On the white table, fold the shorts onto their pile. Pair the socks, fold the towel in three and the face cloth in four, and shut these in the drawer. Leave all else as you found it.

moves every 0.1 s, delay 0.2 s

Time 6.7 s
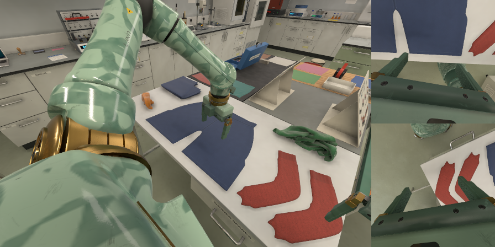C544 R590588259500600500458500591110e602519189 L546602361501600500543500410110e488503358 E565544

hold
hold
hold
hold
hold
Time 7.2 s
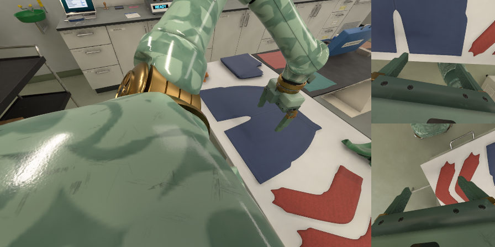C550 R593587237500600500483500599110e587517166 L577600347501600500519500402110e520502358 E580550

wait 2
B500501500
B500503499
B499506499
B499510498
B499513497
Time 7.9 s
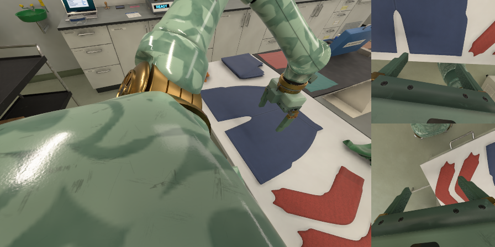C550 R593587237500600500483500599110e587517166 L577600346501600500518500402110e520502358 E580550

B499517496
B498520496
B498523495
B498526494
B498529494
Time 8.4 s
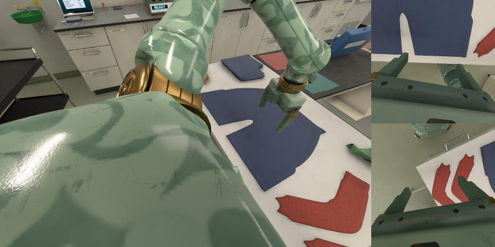C550 R593587236500600500483500599110e587517165 L577600346501600500518500402110e520502357 E580550

B497531494
B497534493
B497537492
B497540491
B497542491
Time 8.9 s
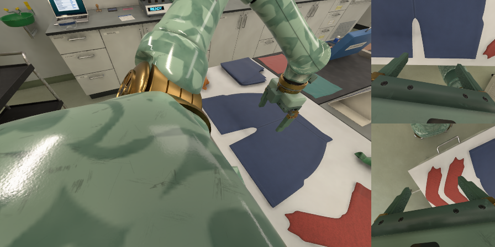C550 R593587237500600500483500599110e587517166 L577600346501600500518500402110e520502359 E580550

B497544491
B497545490
B496547489
B496549489
B496551489
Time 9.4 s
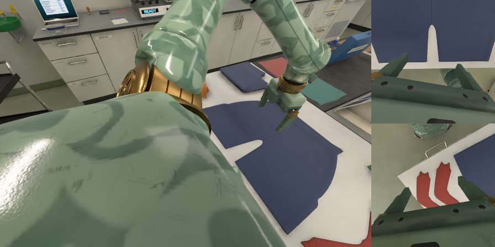C550 R593587236500600500483500599110e587517166 L577600346501600500518500402110e520502358 E580550

B496552489
B496552489
B496553489
B496554489
B496554488
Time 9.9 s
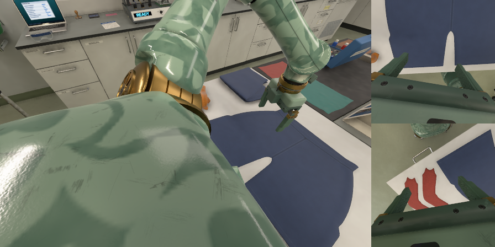C550 R593587236500600500483500599110e588517163 L577600346501600500518500402110e520502355 E580550

B496554488
B496555488
B496554489
B496553489
B496553489
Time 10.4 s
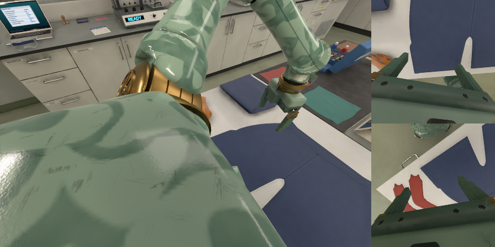C550 R593587236500600500483500599110e587517166 L577600346501600500518500402110e520502358 E580550

B496552489
B496551489
B496549489
B496548489
B497546490
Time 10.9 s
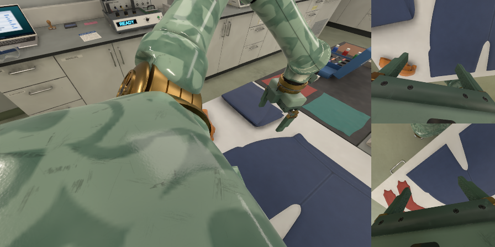C550 R593587236500600500483500599110e588517164 L577600346501600500518500402110e520502356 E580550

B497544491
B497542491
B497540491
B497537492
B497535493
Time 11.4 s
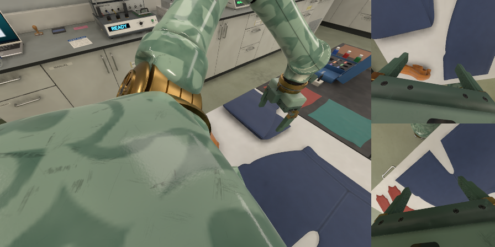C550 R593587236500600500483500599110e588517164 L577600346501600500518500402110e520502356 E580550

B497532493
B498529494
B498526494
B498524495
B498521496
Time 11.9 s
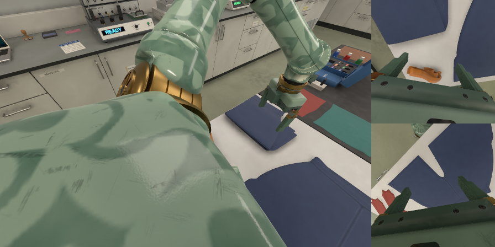C550 R593587236500600500483500599110e588517165 L577600346501600500518500402110e520502357 E580550

B499517497
B499514497
B499510497
B499507498
hold
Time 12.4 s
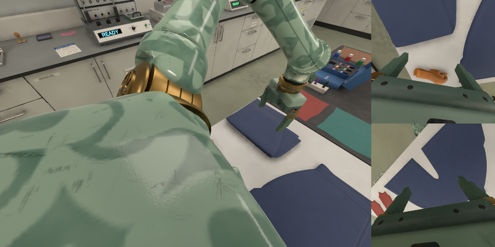C550 R593587236500600500483500599110e587517166 L577600346501600500518500402110e520502358 E580550

hold
hold
E498501
E482501
E452502
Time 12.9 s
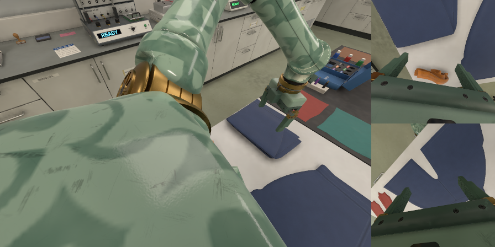C550 R593587237500600500483500599110e587517166 L577600347501600500518500402110e520502358 E580550

E418504
E390505
E377506
E381505
E402504
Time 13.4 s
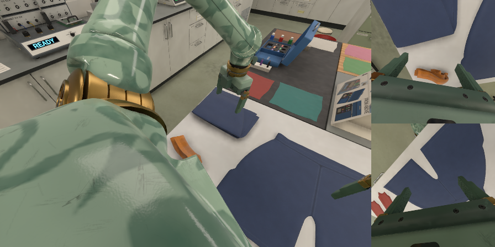C551 R584586275500600500444500583110e608517208 L524600368501600501558500418110e467501355 E555551

E436503
hold
hold
hold
hold
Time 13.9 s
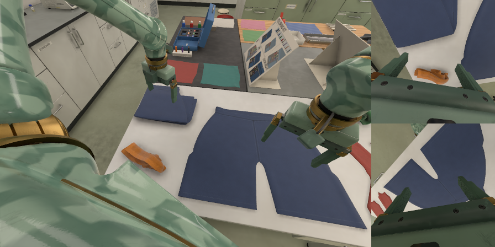C552 R566586301500600500419500558110e611517247 L477599368500600501582500443110e428501336 E535552

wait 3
L499499500
L496497503501498499500
L492495508502496499500
L487493512503495498500
L482490516504493498500
L478489519504490497500
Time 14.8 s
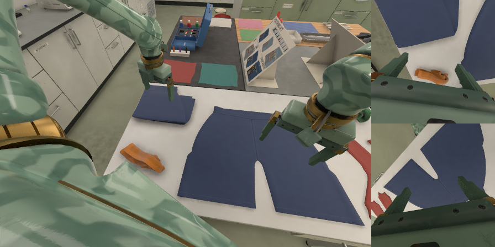C552 R566586302500600500418500558110e611517248 L475598370501600502584500446110e426501335 E535552

L474489521505489496500e474506490
L470489522505488496500e469511488
L467490521505486495500
L465494519505485494500
L465498518504484493500e468522485
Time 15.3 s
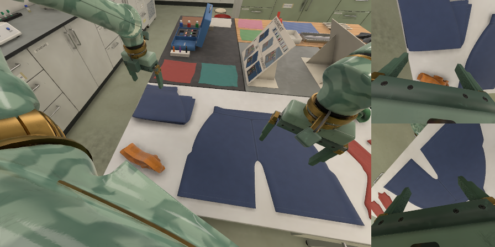C552 R566586302500600500418500558110e611517248 L462593381507599511593498462110e413504330 E535552

L468504515503484492500e468531486
L472511512502485491500e472535488
L479517511500486490500e478539491
L489522509499488490500e484543494
L501527507498489490500e491546498
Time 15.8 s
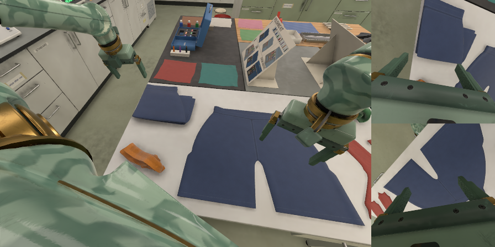C552 R566586302500600500418500558110e612517248 L443594391519596521598483493110e394522321 E535552

L515529506498492490500
L529530506497495489500
L543528507497497490500e517548513
L556523507497500491500e527534520
L571515508498503492500e536531524
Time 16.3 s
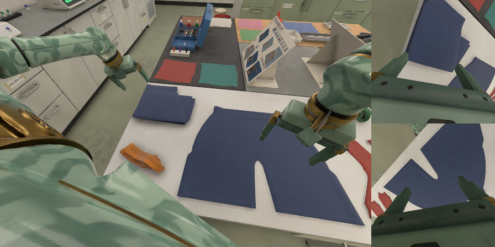C552 R566586302500600500418500558110e611517248 L448608394533592520593465508110e393545322 E535552

L579508506500505494500e543528526
L582498505502507496500e548519527
L585489502503509498500e553509527
L586484498503509500500e557500526
L584483493504509502500e560493524
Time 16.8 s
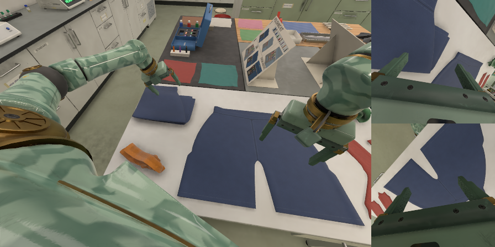C552 R566586302501600500418500558110e611517248 L490614398546588514588453502110e420562338 E535552

L579486487504509506500e561486519
L569492482503508509500e561481514
L555498481503505511500e556479509
L541502483503502512500e550479504
L530502487504501512500e544480500
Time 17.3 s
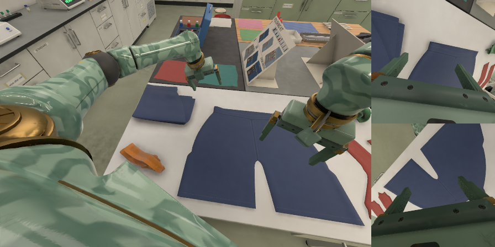C552 R566586302500600500418500558110e611517248 L532609392539592512592463485110e453554348 E535552

L522500492506500512500e538481497
L516497496507499511500e533482496
L512495500507499510500e528482494
L509492502508498508500e526483495
L507491503508498506500e520485495
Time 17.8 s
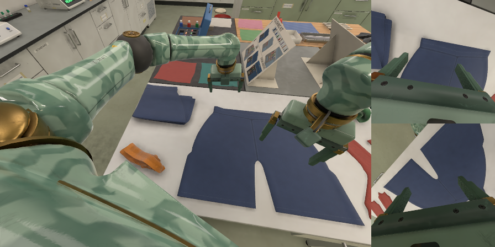C552 R566586302500600500418500558110e611517248 L546609388517596521597486482110e473544346 E535552

L505491504506499505500e516489495
L504492504505499504500e513491495
L503494502504499503500
L501495501
hold
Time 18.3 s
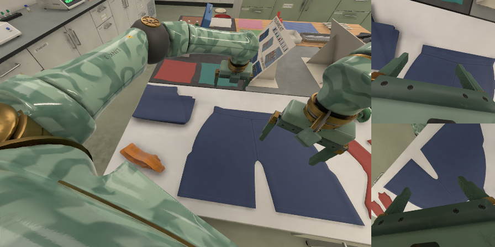C552 R566586302500600500418500558110e611517248 L550605389507595532599498484110e481539344 E535552

hold
hold
L500500500
hold
R500504500e500504501 L500505499e499510501
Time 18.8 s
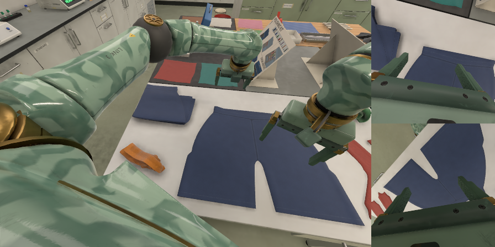C552 R566586302500600500418500558110e611517248 L550604390506594533599500484110e482538343 E535552

R500512500e501511502 L500513499e497524504
R500520500e502518503 L500521500e496533506
R500525500e503522504 L500526501e497537506
R500524500e503521504 L500524501e498534505
R499520499e503519504 L500520499e498529505
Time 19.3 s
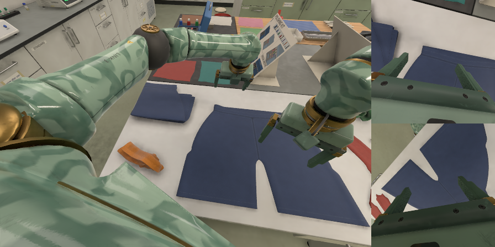C552 R565588300500600500418500558110e611516247 L549606389505594533599500484110e480541343 E535552

R499517499500500500500e503518503 L499518499e498526505
R500516500e503516503 L500516499e498524505
R500516500e503516503 L500515500e499524505
R500516499e503517503 L500516500e499524505
R500516499e504517503 L499516499e498525505
